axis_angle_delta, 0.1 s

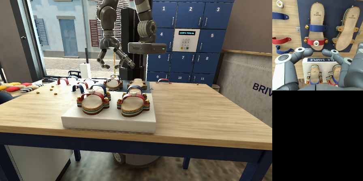R 133 -389 136, 5 5 -100, 75 66 7, 27, tips 0 -26 158, 30 125 157, 0 24 161, -30 125 157. Base. Camera 757 -825 284, -65 67 -36, 71 70 3

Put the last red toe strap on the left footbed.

position: 0.0 0.0 0.0; gripper: 2.7; thumb: 0.0 0.0 0.0; index: 0.0 0.0 0.0; middle: 0.0 0.0 0.0
base: -0.5 0.0 0.3
